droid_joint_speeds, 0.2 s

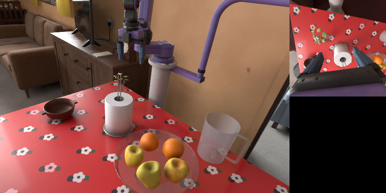R joints 26 -54 -13 140 4 54 6, 281 41 294, -4 4 -100, -34 94 5, 94. Camera 792 610 560, -64 -58 -51, -71 70 9

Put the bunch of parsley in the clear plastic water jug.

[0.94, -0.30, 0.52, 0.18, 0.06, -0.65, -0.90, 0.10]
